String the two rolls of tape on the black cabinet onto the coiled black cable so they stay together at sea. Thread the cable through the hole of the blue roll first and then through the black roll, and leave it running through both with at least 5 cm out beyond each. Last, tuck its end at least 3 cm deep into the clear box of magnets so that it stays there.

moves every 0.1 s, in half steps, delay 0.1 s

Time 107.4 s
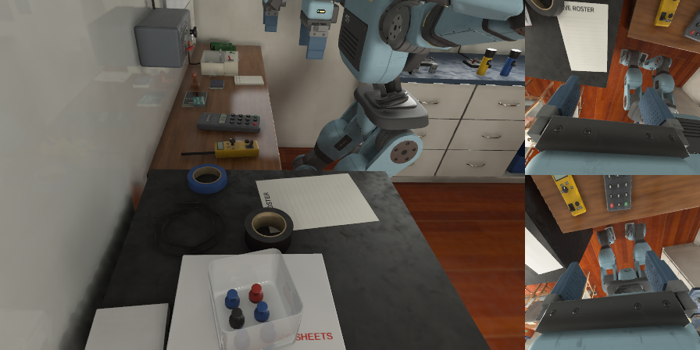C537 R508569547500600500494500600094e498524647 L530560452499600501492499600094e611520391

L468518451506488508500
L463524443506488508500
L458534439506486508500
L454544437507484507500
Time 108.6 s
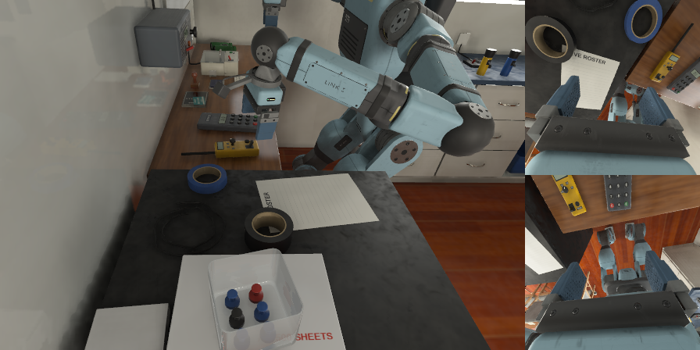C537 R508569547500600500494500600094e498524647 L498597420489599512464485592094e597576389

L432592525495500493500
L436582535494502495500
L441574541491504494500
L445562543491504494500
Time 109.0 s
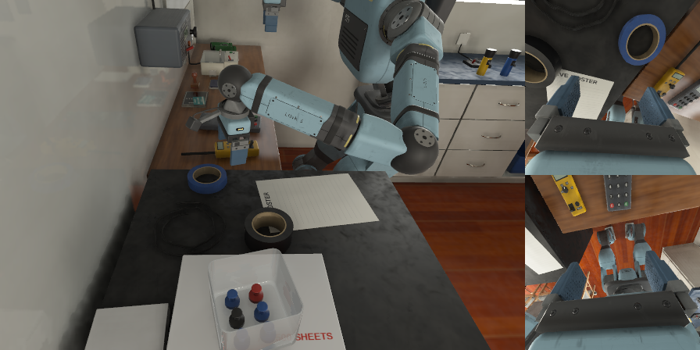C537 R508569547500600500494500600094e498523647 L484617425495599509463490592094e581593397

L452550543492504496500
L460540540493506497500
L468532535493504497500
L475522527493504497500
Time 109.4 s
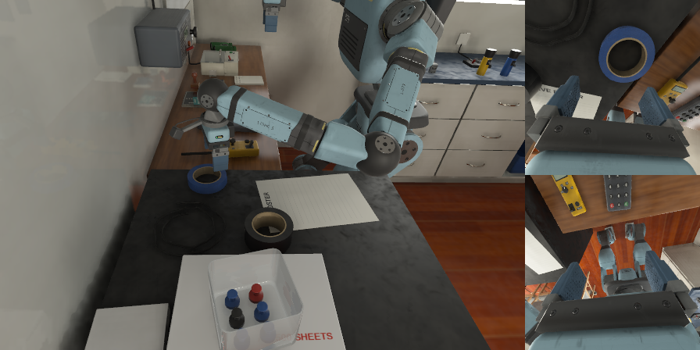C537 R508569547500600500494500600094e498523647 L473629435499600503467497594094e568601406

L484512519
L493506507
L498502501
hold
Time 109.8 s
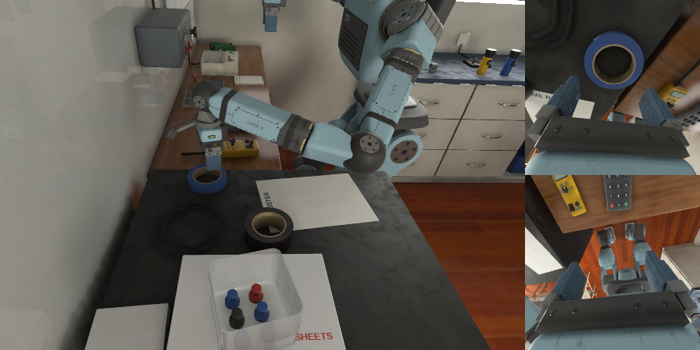C537 R508569547500600500494500600094e498523647 L469632439500600500468500595094e563603410

hold
L499506498500502500460
L496514498500504500460
L494522499500504500460
L494526499500504500460
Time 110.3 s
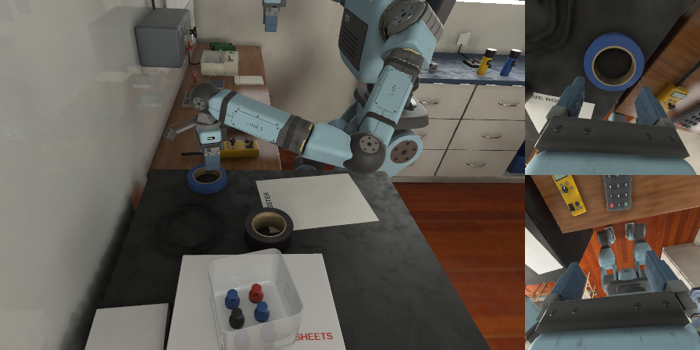C537 R508569547500600500494500600094e498523647 L469634439500600500470500595068e563603410

L494528499500506500467
L493526500500506500500
L492526499498506501500
L493528497498504501500
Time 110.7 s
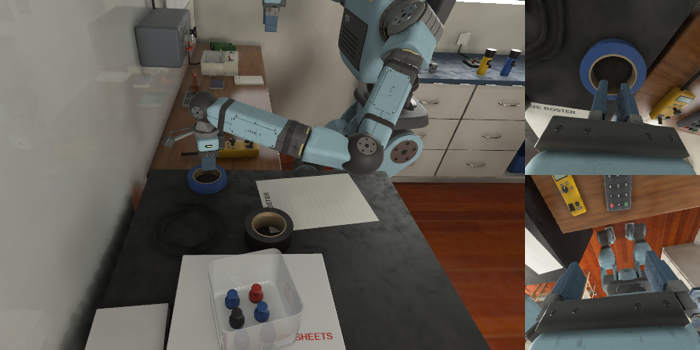C537 R508569547500600500494500600094e498523647 L467640438500600500474500596018e563605411

L497536500500502500500
L500542500
L499536498
L500526500500502500533
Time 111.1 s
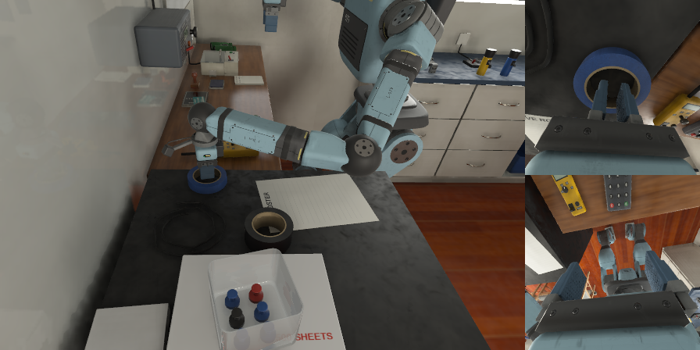C537 R508569547500600500494500600094e498523647 L466648438500600500475500597018e563607413

L500514500
hold
L500500500
hold
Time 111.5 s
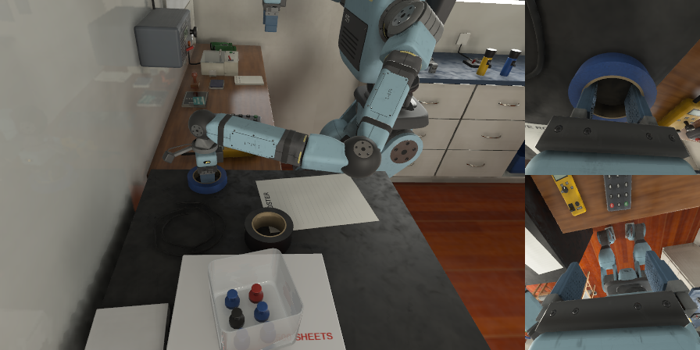C537 R508569547500600500494500600094e498523647 L466651438500600500476500597047e563609413

hold
L500486500
L498472497
L489468481
L479474463
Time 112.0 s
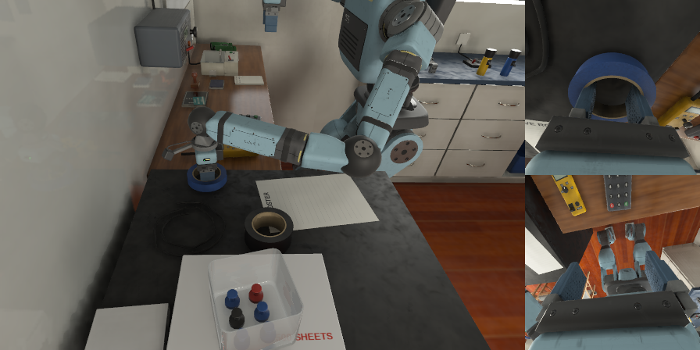C537 R508569547500600500494500600094e498523647 L466648438500600500476500597048e563608413

L467486442
L458498429
L456502426
L462500431
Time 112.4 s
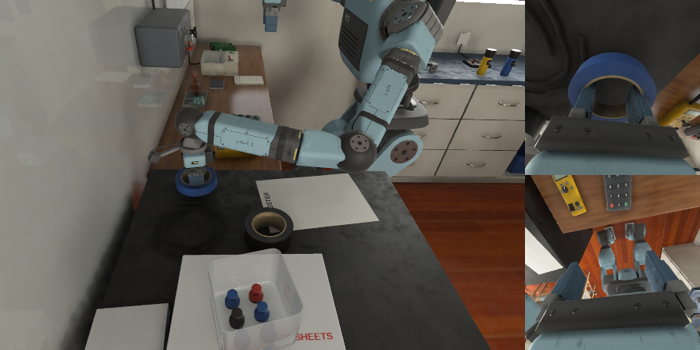C537 R508569547500600500494500600094e498523647 L459645426500600500476500597048e558604413

L472500449
L482500467
L491500484
L498500497
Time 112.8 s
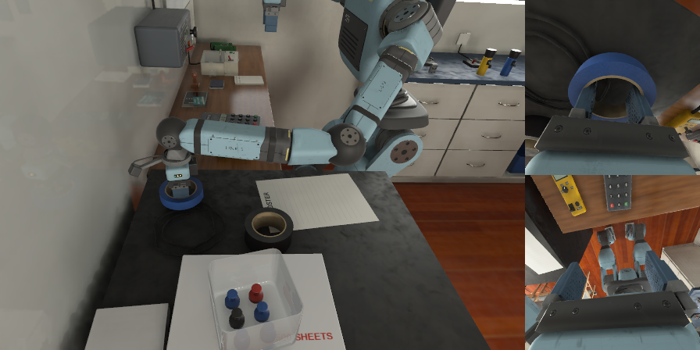C537 R508569547500600500494500600094e498523647 L453645414500600500476500597048e552601415

hold
hold
L500508500
L500516500
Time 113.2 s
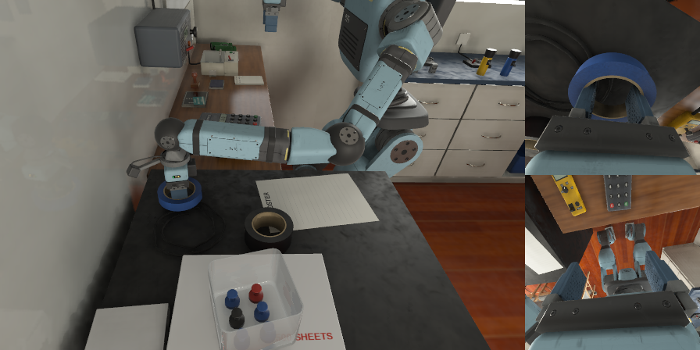C537 R508569547500600500494500600094e498523647 L452645414500600500476500597048e552601415

L500520500
L500518500
hold
hold
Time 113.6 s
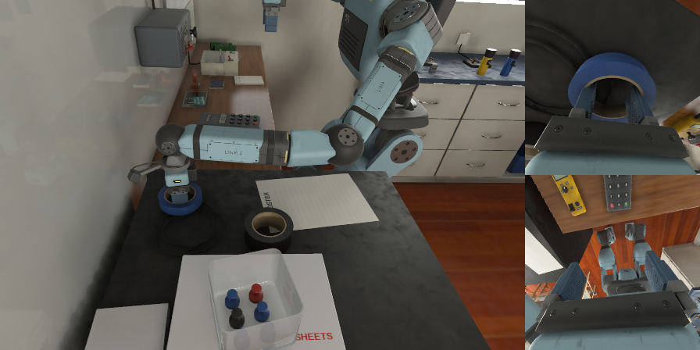C537 R508569547500600500494500600094e498523647 L452650414500600500476500597048e552603416

L502500499500500500490
L500500500500500500490
L500500500500500500490
L500500500500500500490
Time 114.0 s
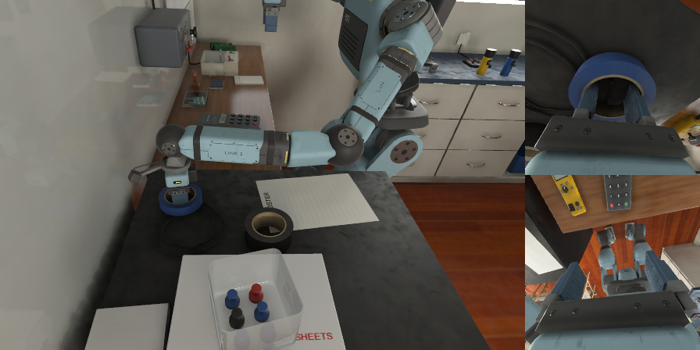C537 R508569547500600500494500600094e498523647 L452650414500600500476500597038e552603416

L500500500500500500480
hold
hold
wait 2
L500504500
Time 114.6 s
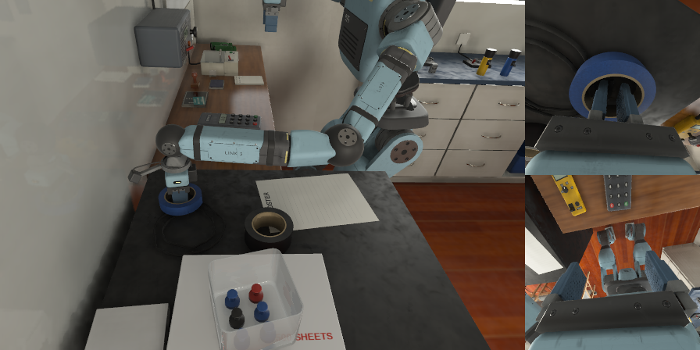C537 R508569547500600500494500600094e498523647 L452650414500600500476500597018e552603416

L500510500
L500514500
L500512500e500498497
L500506500
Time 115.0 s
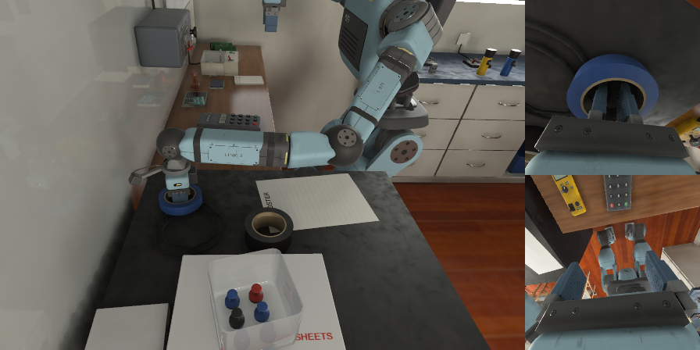C537 R508569547500600500494500600094e498523647 L452652414500600500476500597018e552603417

hold
L500500500
L500500500500500500482
hold
hold
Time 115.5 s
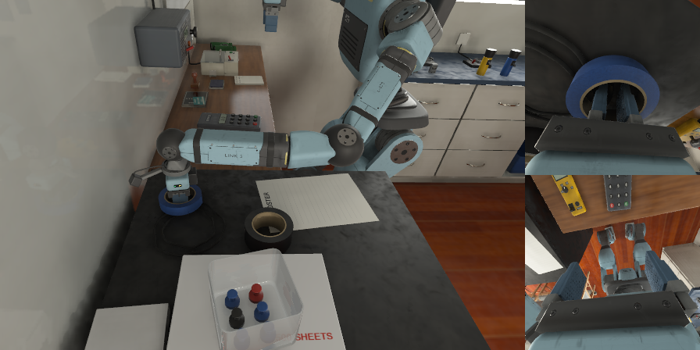C537 R508569547500600500494500600094e498524647 L452652414500600500476500597018e552603416

hold
hold
hold
L507498507
L519494516500498500500
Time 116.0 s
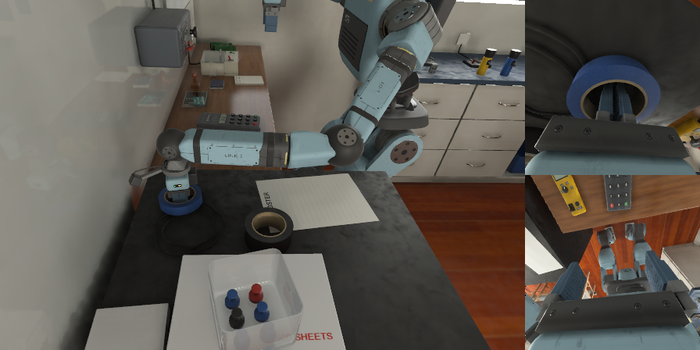C537 R508569547500600500494500600094e498524647 L452652414500600500476500597005e552603416

L534494528500490500500
L546496541500484500500
L552498547500480500500
L553498548502478499500
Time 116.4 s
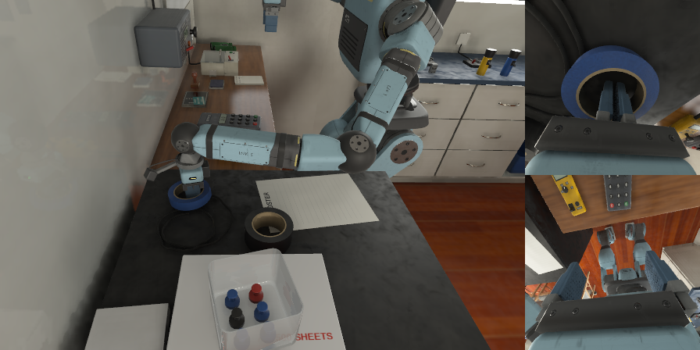C537 R508569547500600500494500600094e498524647 L461651421500600499468501595005e559605413

L553500548502478499500
L552500547500478500500
L548498544500480503500
L540490536497480507500
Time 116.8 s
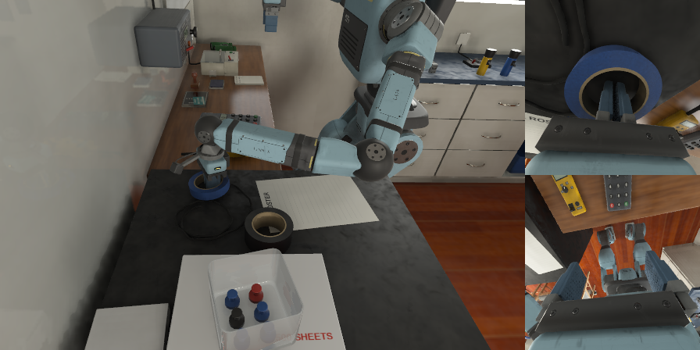C537 R508569547500600500494500600094e498524647 L472651432499600499452500588005e569608410

L518476519491484516500
L497464500483488524500
L481456484479490529500
L474450477477492530500
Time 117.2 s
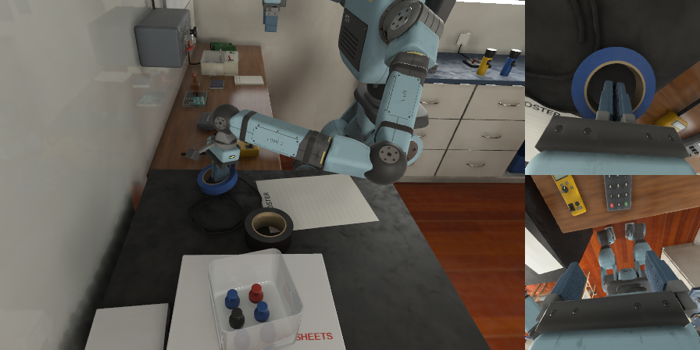C537 R508569547500600500494500600094e498524647 L475645434485598489443501582005e576607406

L469448470479494529500
L468448469479494529500
L470446467478494528500
L474444469480492524500e498480490
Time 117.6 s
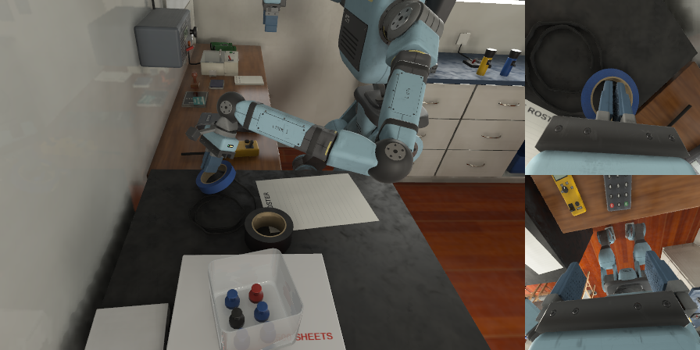C537 R508569547500600500494500600094e498524647 L468634428464589472438500579005e577604404

L481444472485486518500
L483444473489482512500
L486442473491480509500
L488446472493478507500
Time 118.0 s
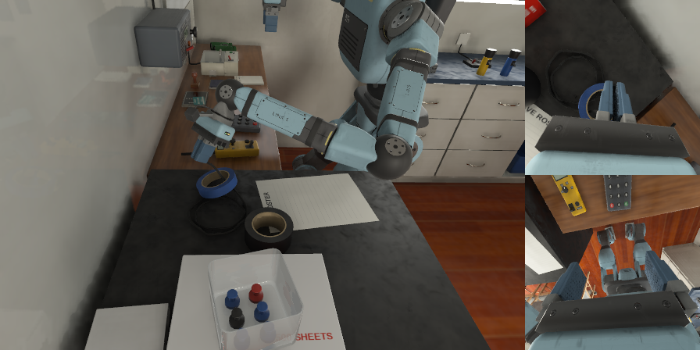C537 R508569547500600500494500600094e498524647 L464621421458580458430500571005e575601403

L488470469501476502500
L487498468513472494500
L486528463524466488500
L486548463533464484500
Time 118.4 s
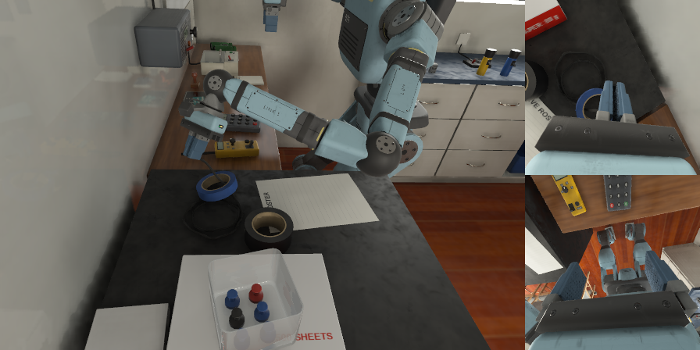C537 R508569547500600500494500600094e498524647 L461616414468583455416498555005e570601405

L486558463535464483500
L488554465532464483500
L492540474525474487500
L494526485517484493540
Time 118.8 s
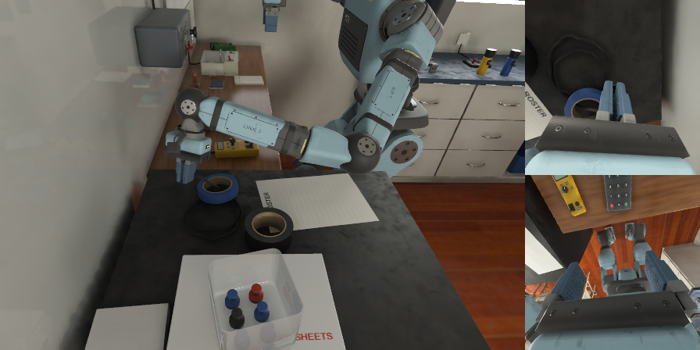C537 R508569547500600500494500600094e498524647 L458629406490595472404499530005e561605412

L498510494508492497540
L500502497502498499540
L500500500500500500540
L500500500500500500540
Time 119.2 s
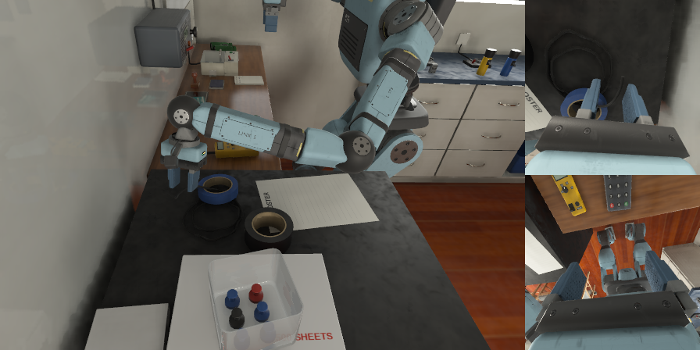C537 R508569547500600500494500600094e498524647 L458631405494597477403500525048e559605414

L500500500500500500538
hold
hold
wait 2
L500488500
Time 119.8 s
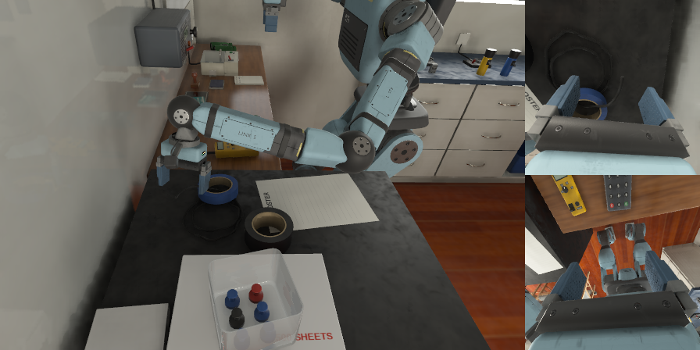C537 R508569547500600500494500600094e498524647 L458631405494597477403500524094e559605414

L502474499e500486490
L515462494500506500500
L532460487500514500491
L557478477500526500500
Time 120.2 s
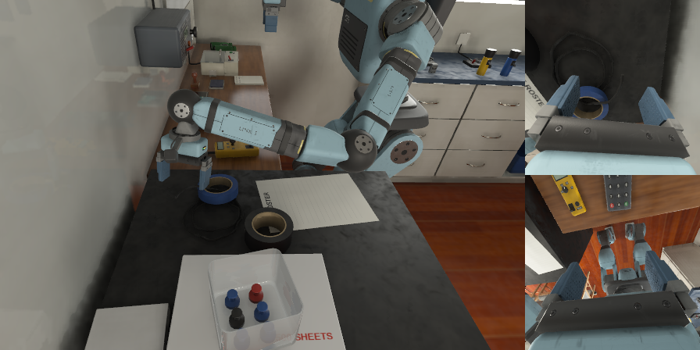C537 R508569547500600500494500600094e498524647 L459626404494597477404500526094e560603411

L581498470500538500483
L592508465500544500500
L592508465500544500493
L591508466500542500500
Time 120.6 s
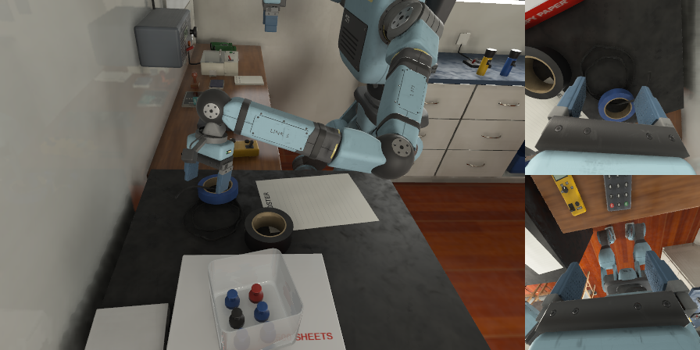C537 R508569547500600500494500600094e498524647 L475624398487597479414500551077e579599400

L589508467500540500493e612416451
L577506471500536500500e596390455
L563504475500530500500e569360462
L557504480500526500493e545326471
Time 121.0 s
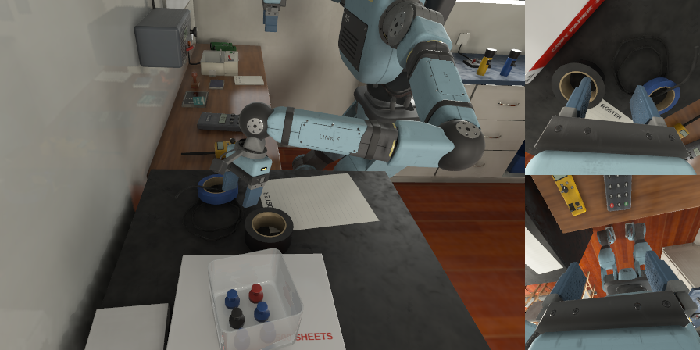C537 R508569547500600500494500600094e498524647 L494625391481597483433500574063e603580389

L556504483502526499500e518304487
L555504481502528499500e505320504
L558504479500528500500e503360515
L565504474500528500494
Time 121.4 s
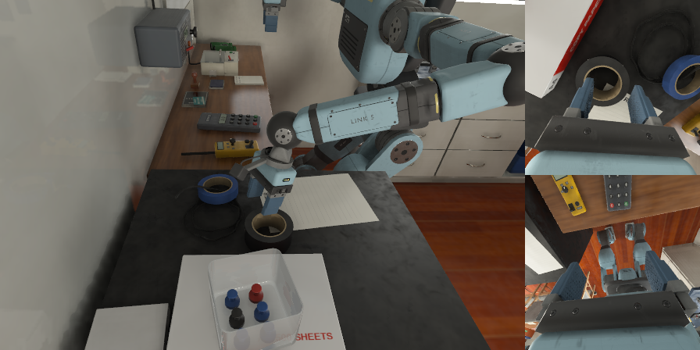C537 R508569547500600500494500600094e498524647 L507626387478597487451500587056e608541386

L573504471500530500500
L567504473500528500500
L546504482500522500500
L526504492500512500500
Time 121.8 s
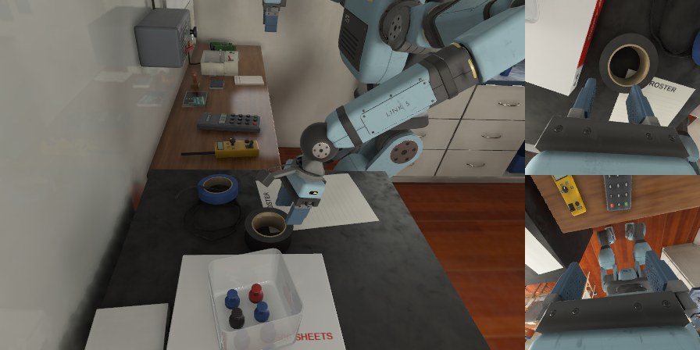C537 R508569547500600500494500600094e498524647 L522627381475597492471500596050e612521390

hold
L502500499502502499497
L500500500502500499497
hold
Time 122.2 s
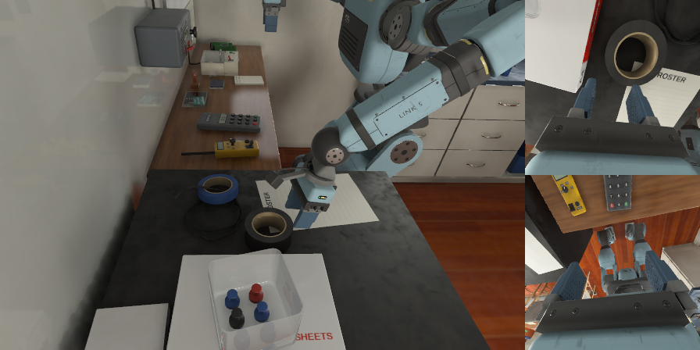C537 R508569547500600500494500600094e498524647 L525628379475597494477500597047e614519391

hold
hold
L491510497496486505500
L481520494492468513500
L475530493490456517500e488534489
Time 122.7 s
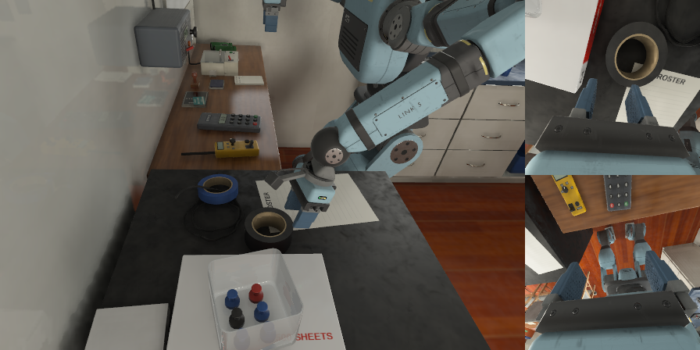C537 R508569547500600500494500600094e498524647 L524628379474596492472500596047e613520391

L472534491489448520500e511574480
L472538491489450520500
L477542492491460516500
L485542493495476511500
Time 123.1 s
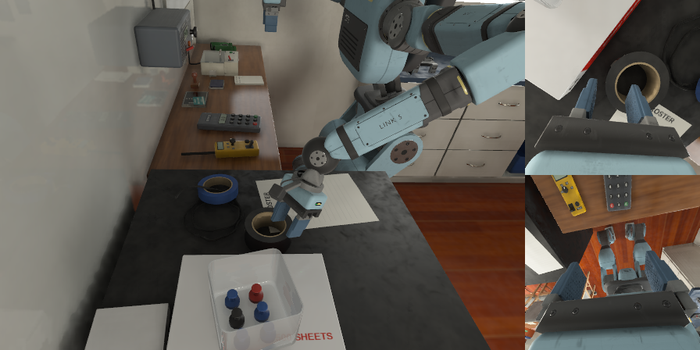C537 R508569547500600500494500600094e498524647 L518636378467591474440501580047e613533388

L492542499496490505500
L497538500
L499532498500500500460
L499520498500500500460
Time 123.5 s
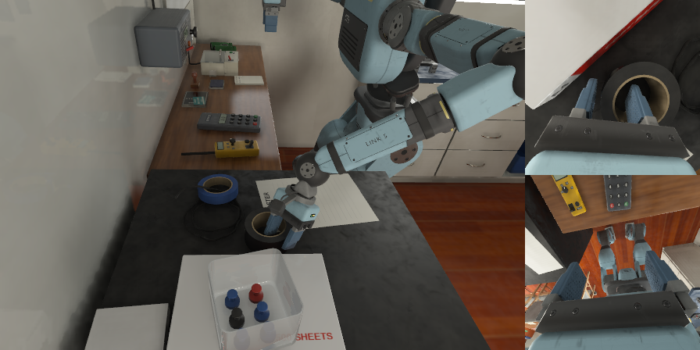C537 R508569547500600500494500600094e498524647 L516645377466588467431500572047e611544386

L500508500500500500460
L501502502500500500471
hold
hold
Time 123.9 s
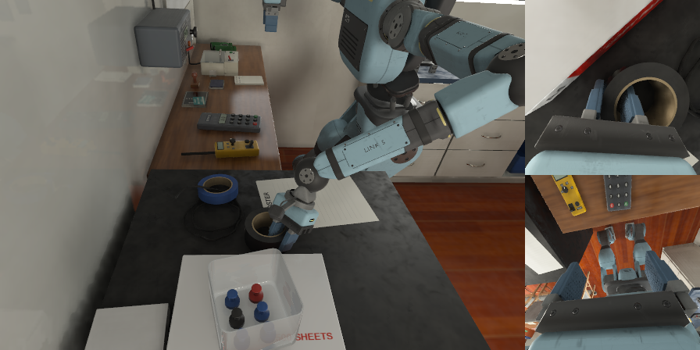C537 R508569547500600500494500600094e498524647 L516648376466588468431500572028e611546386

L500500500
L500488500502500499500
L500472500505500497500
L498448501505500494500
L498430501509500491500
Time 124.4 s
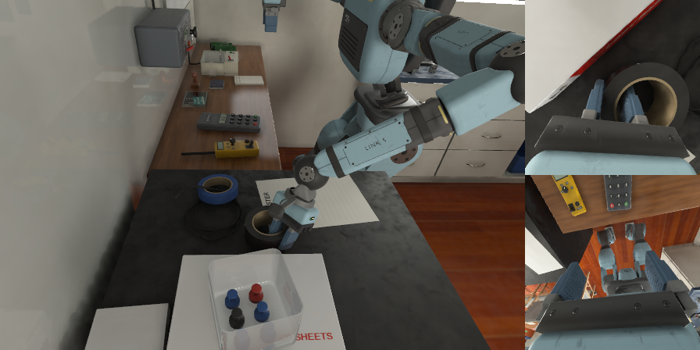C537 R508569547500600500494500600094e498524647 L516645376468589469431500572028e611544386

L493430505510500490500
L483440507510498490500
L463454514513490491500
L444466522516480491500
